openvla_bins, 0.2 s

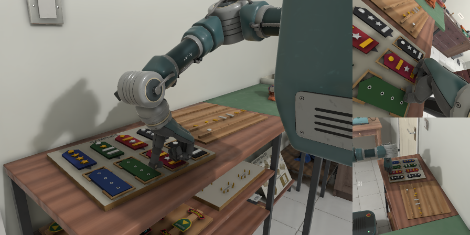R -19 120 642, -9 97 23, 73 -9 68, 22, tips 16 20 106, 18 70 102, 7 44 74, -10 40 66, -22 39 60. Base. Camera 1175, -1 -95 -30

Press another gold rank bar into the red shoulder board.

128 128 128 128 128 128 65 128 128 128 127 128 129 128 128 128 128 128 128 128 128 128 128 128 128
